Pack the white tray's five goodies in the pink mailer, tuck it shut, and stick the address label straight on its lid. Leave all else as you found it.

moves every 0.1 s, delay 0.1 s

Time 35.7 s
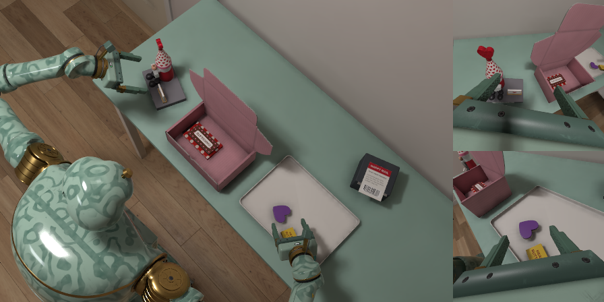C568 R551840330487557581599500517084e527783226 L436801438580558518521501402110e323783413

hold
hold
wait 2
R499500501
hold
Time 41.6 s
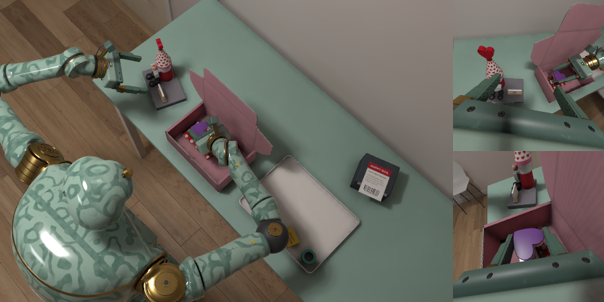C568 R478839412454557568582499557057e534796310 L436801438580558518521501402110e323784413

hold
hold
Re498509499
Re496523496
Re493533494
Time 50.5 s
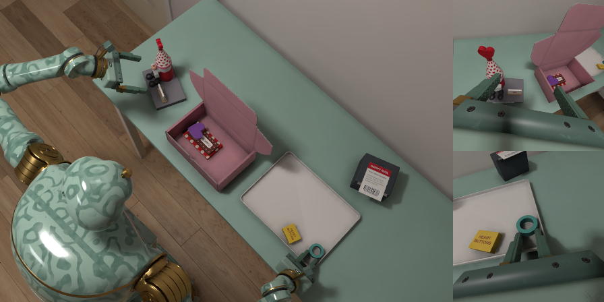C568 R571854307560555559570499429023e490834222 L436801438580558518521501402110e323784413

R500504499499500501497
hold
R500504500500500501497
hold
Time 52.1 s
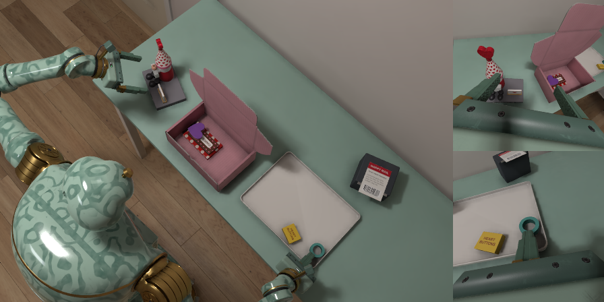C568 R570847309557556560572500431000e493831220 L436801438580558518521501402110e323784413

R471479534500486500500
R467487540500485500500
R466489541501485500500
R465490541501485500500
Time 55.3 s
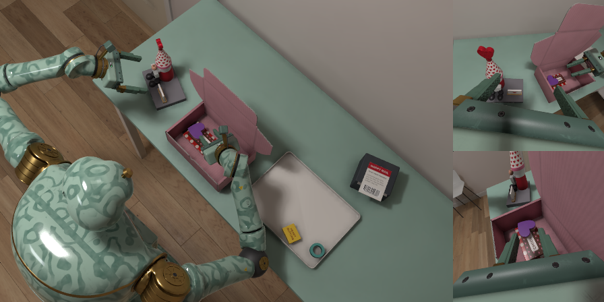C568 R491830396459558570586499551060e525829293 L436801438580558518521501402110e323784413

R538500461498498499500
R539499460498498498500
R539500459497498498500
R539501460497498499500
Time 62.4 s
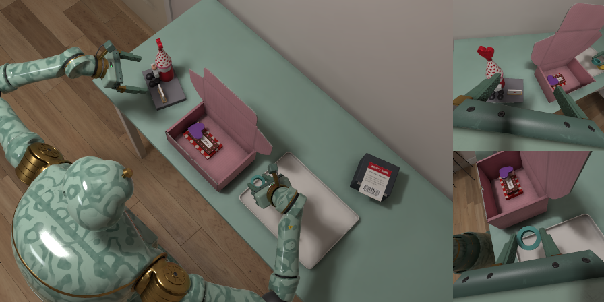C568 R523831365463576554583500556044e536816271 L436801438579558518522501402110e323784413

R464495537501502500500
R463497537500502500500
R463498537500502500500e489508543
R463499537500502500500
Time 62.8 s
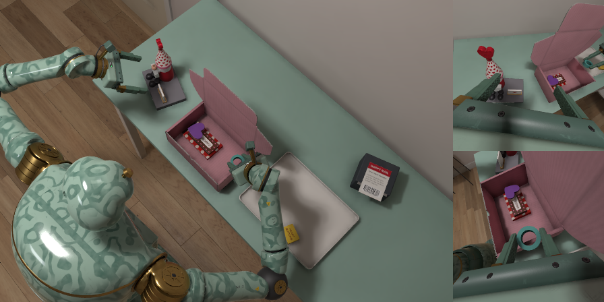C568 R507829382465576555584499554044e533819289 L436801438579558518522501402110e323784413

R463499537501502500500
R463500537501502500500
R463501537501502499500
R464506536500502499500
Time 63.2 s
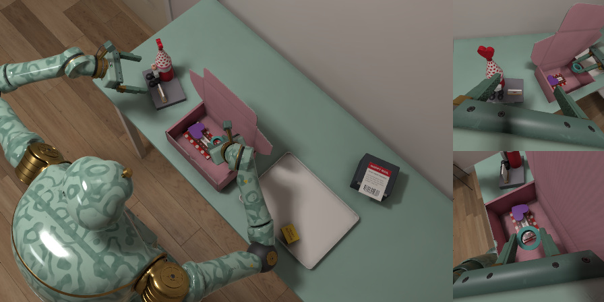C568 R490829398467575557586499551044e526820307 L436801438579558518522501402110e323784413

R467515534e474508533
R476516525
R488509511
hold
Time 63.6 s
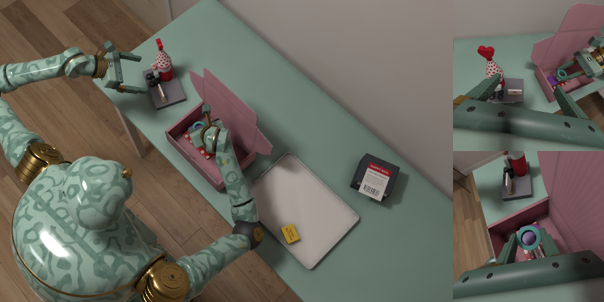C568 R478834411468576557587499550044e517822317 L436801438580558518522501402110e323784413

hold
hold
hold
R497513504
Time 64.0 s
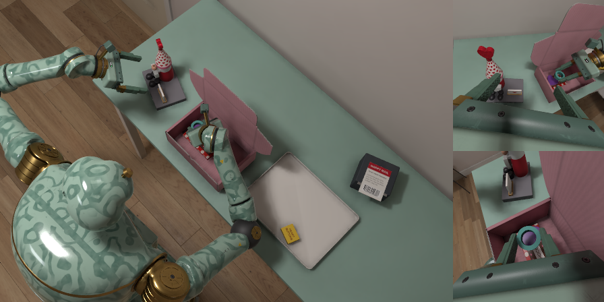C568 R478835411468576557587499550044e517822317 L436801438580558518521501402110e323784413

R494525507e496505500
R494523506e498503499
R497514503
R499506500
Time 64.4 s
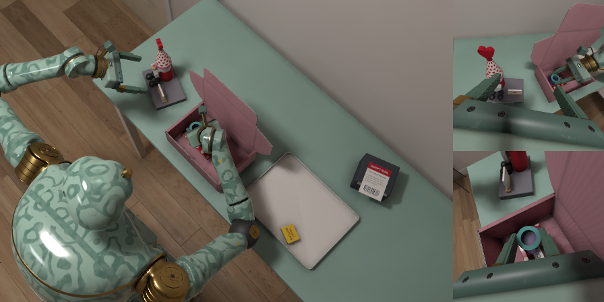C568 R476842413468576557587499550044e516824317 L436801438580558518522501402110e323784413

R500502499500500500515
hold
hold
hold
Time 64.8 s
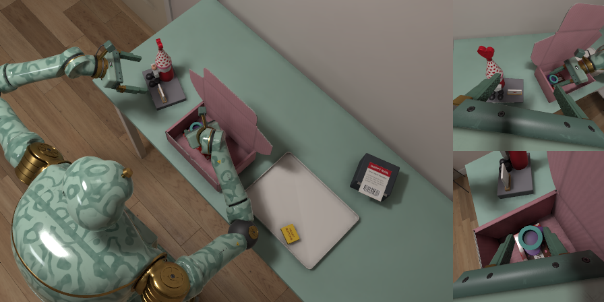C568 R475844413468575557587499550059e516824317 L436801438580558518521501402110e323784413

R502497498500501500500
R509481490500502500500
R517464482500504500510
R522466475499508501500
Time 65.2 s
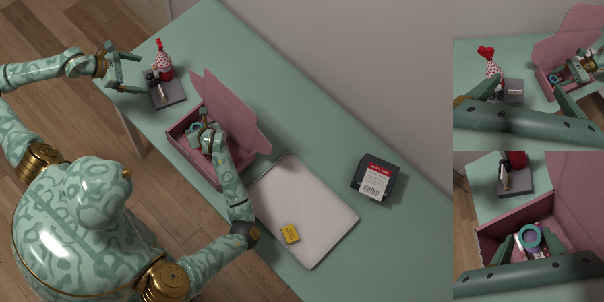C568 R477841412469575558587499549059e518823315 L436802438580558518521501402110e323784413

R524478471497512501500
R525489470497515501500
R525496469497517501500
R526499467496518501500e517493470
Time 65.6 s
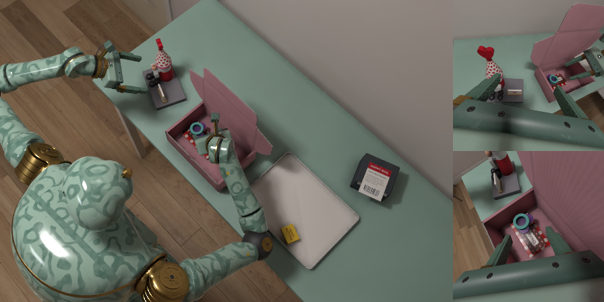C568 R489831398480577561595501530069e528819303 L436801438580558518521501402110e323784413

R527499466496519501500e517490470
R527500465496519501500e517486469
R526501466496518501500e515486469
R526500466497519501500e512489470
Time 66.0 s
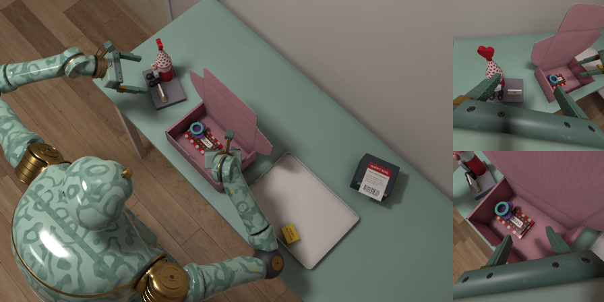C568 R500831384495580560600504503069e535813290 L436801438580558518521501402110e323783413

R526500466497519501500e508493471
R526501465496518502500
R526501466496518502500
R526501465496519501500e507484471
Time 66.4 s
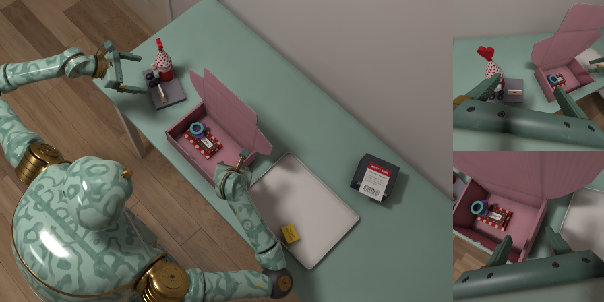C568 R512831369509583555597506475069e538810277 L436801438580558518521501402110e323783413

R526502466496519501500e506481470
R526501466496518501500
R526501465496518501500
R526502465496518501500
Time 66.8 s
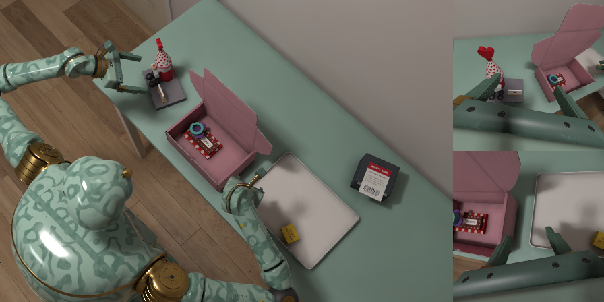C568 R523832354522586546586506449069e540804263 L436801438580558518521501402110e323783413

R526502466497518501500
R525502465496518501500
R525501465496518501500
R525501465496519501500
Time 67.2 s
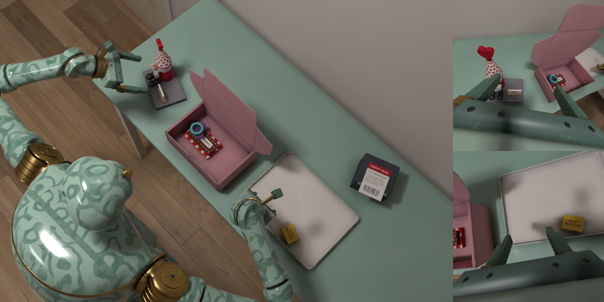C568 R535833339532588535568504427069e538799251 L436801438580558518521501402110e323783413

R525502465496519501500
R525501465497518501500
R523501466497517501500
R514500479498511500500
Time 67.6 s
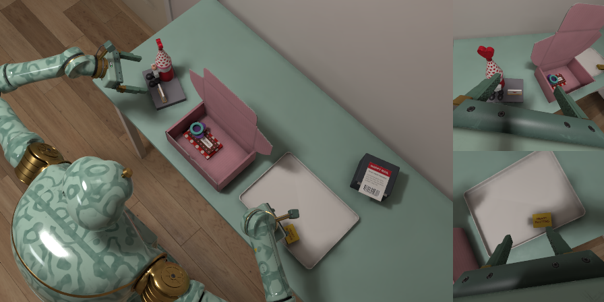C568 R546834324538590521545501411069e535793241 L436801438580558518521501402110e323783413

hold
R500500500
hold
R501502500500500500497
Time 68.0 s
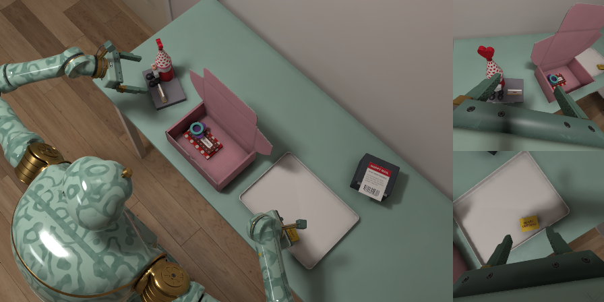C568 R548834321539591517540500408069e535792240 L436801438580558518521501402110e323783413

R505513501
R510526503
R512531504
R512531503
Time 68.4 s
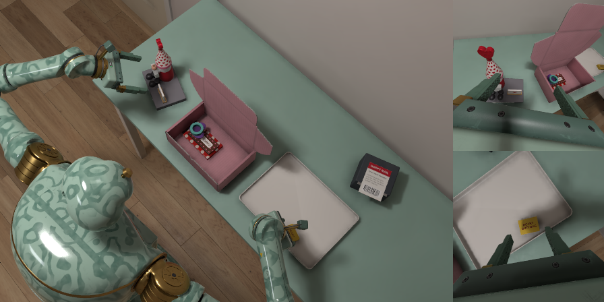C568 R551841322539591517540500408066e535796241 L436801438580558518521501402110e323783413

R510527503
R508523502
R506517502
R503512501
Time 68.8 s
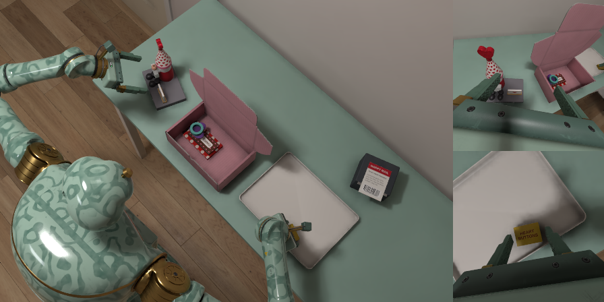C568 R556853323539591517539500408066e534800242 L436801438580558518521501402110e323783413

R501506500
R500502500
R500500500
hold
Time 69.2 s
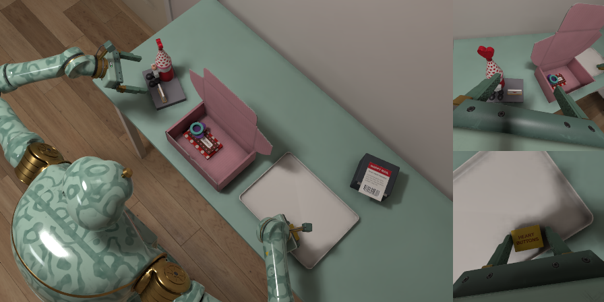C568 R556855324539591517540500408066e534801242 L436801438580558518521501402110e323783413

R500499499499500500497
hold
R500499500500500500497
hold
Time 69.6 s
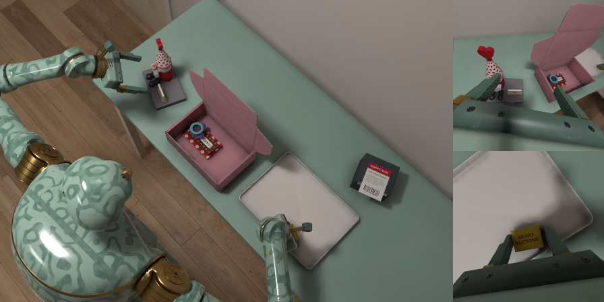C568 R556855324539591516540500408061e534801243 L436801438580558518521501402110e323783413

R500500500500500500497
hold
R499499500500500500497
hold
